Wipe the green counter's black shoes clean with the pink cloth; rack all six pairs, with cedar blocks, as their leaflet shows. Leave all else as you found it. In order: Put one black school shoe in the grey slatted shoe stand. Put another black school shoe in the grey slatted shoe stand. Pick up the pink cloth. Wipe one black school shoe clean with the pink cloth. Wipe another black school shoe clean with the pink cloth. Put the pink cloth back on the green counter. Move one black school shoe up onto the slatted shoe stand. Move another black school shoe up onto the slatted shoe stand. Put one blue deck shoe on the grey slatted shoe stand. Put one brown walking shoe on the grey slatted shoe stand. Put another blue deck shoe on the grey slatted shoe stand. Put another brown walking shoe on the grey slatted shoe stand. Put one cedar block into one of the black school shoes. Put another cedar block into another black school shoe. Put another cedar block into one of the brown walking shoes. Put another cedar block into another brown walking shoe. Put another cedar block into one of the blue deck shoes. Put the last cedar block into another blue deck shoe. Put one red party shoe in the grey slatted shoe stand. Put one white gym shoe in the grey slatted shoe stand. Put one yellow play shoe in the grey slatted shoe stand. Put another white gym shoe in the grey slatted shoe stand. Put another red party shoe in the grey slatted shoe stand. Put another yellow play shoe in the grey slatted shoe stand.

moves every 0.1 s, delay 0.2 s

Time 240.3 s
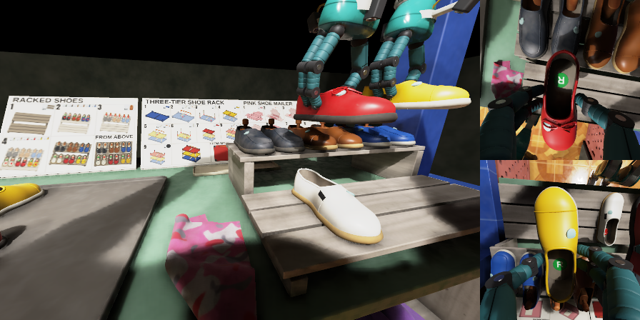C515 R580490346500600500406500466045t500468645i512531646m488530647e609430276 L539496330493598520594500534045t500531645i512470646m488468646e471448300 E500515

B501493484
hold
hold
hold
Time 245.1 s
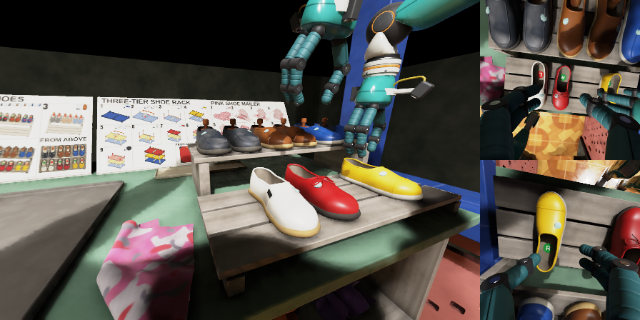C515 R570519349500600502420501441059t500461645i512537646m488538647e606440285 L532494334494598520590497544061t500539645i512462646m488461646e464447303 E500515

R445487484499456500500e477494512 L438517495499467494500
R443487485500456501500e475494512 L439516495499466494500
R439487485500456500500 L439516495498465494500
R437487485500457500500 L438518494498465494500
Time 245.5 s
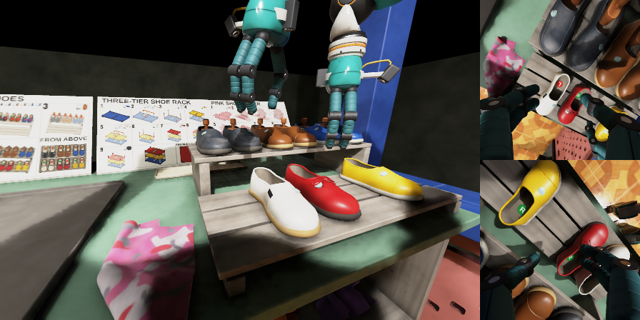C515 R547513342501600501472501404060t500461645i512538646m488538647e598436289 L507498333495598517562490578062t500540645i512461646m488461646e438450306 E500515

R436488486499459500500 L438518494498463495500
R436488487499461500500 L439519494498461495500
R435489487500462501500e451498511 L440519494498460495500
R435489487500463501500 L441519494498459495500
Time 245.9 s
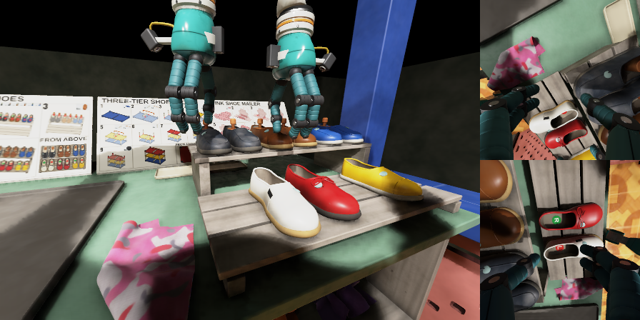C515 R520507336501600501536500407060t500461645i512538646m488539647e583435296 L481506330496599512512488599062t500540645i512461646m488460646e412455301 E500515

R435489488500464500500 L443520494498459495500
R435490488500465500500 L444520494497458496500
R439495489500467501500 L446520493497458497500e467501467
R447504490500471501500 L449520493497459497500e470498466
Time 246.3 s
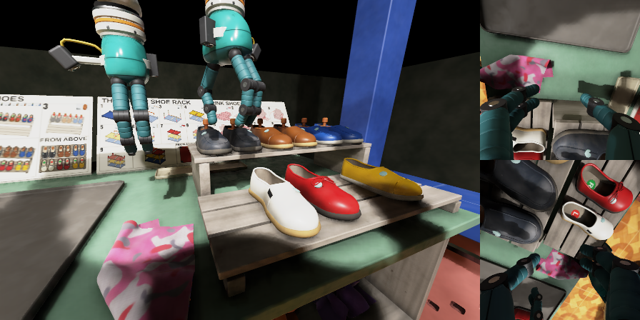C515 R492502330501600500580500440060t500461645i512538646m488539647e560435300 L455514328498600508452492588062t500540645i512461646m488460646e390459289 E500515

R462522493500479501500 L452519494498460498500e475497469
R478536496501488500500 L456518495497462498500
R491535499501495501500 L468513496498472499500
R498527500500498501500 L480509497499483500500
